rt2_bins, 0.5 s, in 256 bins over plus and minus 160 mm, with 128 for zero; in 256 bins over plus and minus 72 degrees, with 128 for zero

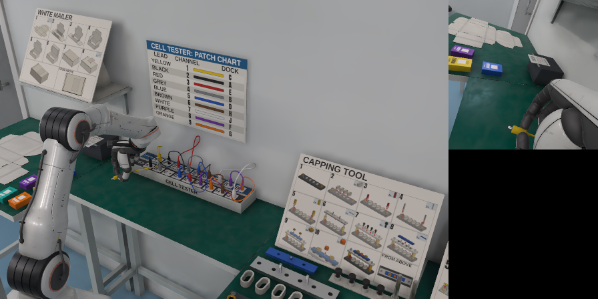R 661 115 44, -15 17 -97, 70 71 2, 0, tips 24 52 154, 26 79 157, 9 64 89, -14 61 79, -31 59 72. Base. Camera -620 -691 983, 83 26 -49, 29 -96 -1

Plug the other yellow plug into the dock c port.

0 122 121 192 114 92 125 255 128 128 128 128 128 128 128 128 128 128 128 128 128 128 128 128 128 128
